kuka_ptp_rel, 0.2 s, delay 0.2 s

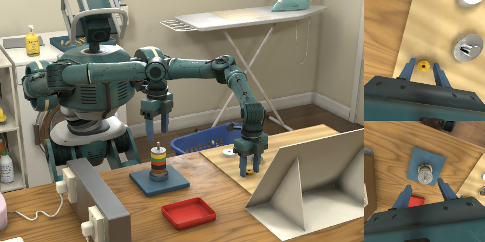R joints 113 0 -97 60 -67 96 -150, 502 37 177, 0 -1 -100, -50 87 -1, 66. L joints 103 35 -118 57 110 -79 27, 595 326 20, -1 0 -100, -17 99 1, 47. Torso joints 256. Base. Camera 2027 -637 902, -83 41 -38, 45 89 0

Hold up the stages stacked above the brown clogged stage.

R: PTP_REL {A1 -1.78, A2 0.37, A3 -0.76, A4 1.89, A5 -1.20, A6 -2.09, A7 1.05}
L: PTP_REL {A1 1.18, A2 0.43, A3 0.94, A4 0.55, A5 -0.47, A6 -1.62, A7 -4.89}
L: GRIP(47.4)
